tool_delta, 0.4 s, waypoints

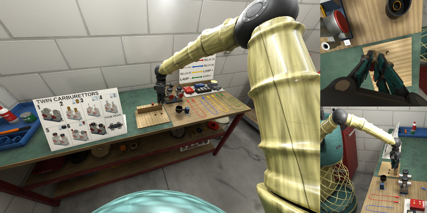R 8 489 675, 0 100 1, -22 1 -97, 14. Camera 591, 0 63 77, 100 0 0

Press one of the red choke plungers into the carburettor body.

R522473429499500489493
